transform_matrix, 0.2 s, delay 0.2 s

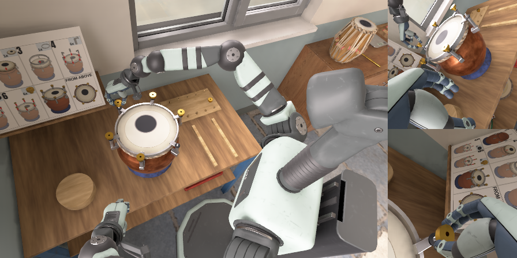R 663 -105 303, -2 4 -100, 92 38 0, 19, tips 13 22 104, 21 53 105, 5 55 105, -8 36 47. L 397 242 322, -3 -1 -100, -51 86 0, 43, tips 13 -12 105, 20 -67 105, 5 -67 105, -8 -34 55. Base. Camera 246 316 1012, 13 -54 -83, -90 -42 13
right matrix: -0.383 0.924 -0.022 0.663 0.923 0.384 0.042 -0.105 0.047 -0.004 -0.999 0.303; gripper: 0.019; thumb: 0.013 0.022 0.104; index: 0.021 0.053 0.105; middle: 0.005 0.055 0.105; ring: -0.008 0.036 0.047
left matrix: -0.862 -0.506 -0.028 0.397 -0.506 0.862 -0.014 0.242 0.031 0.002 -1.000 0.322; gripper: 0.043; thumb: 0.013 -0.012 0.105; index: 0.020 -0.067 0.105; middle: 0.005 -0.067 0.105; ring: -0.008 -0.034 0.055
base: 0.000 0.000 0.000

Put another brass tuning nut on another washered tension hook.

right matrix: -0.383 0.924 -0.022 0.665 0.923 0.383 0.041 -0.105 0.046 -0.004 -0.999 0.299; gripper: 0.005; thumb: 0.015 0.039 0.099; index: 0.019 0.044 0.102; middle: 0.005 0.048 0.102
left index: 0.020 -0.068 0.105; middle: 0.005 -0.068 0.105; ring: -0.008 -0.033 0.055
